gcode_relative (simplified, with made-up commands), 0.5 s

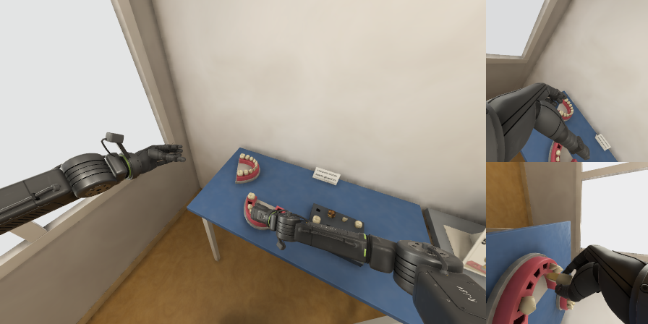R 526 -43 106, 68 -14 -72, 18 98 -1, 10, tips 13 23 105, 13 52 106, 5 38 53, -8 35 47, -18 35 43. L 505 208 430, 37 -89 -26, -85 -44 29, 81, tips 13 10 103, 18 -89 104, 3 -89 105, -11 -90 102, -24 -88 86. Base. Camera 137 6 739, 74 4 -67, 6 -100 0

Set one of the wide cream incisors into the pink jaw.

T1 G91 G1 X-0.1 Y-0.1 Z-29.2 A-0.4 B-0.2 C0.4 S0.0
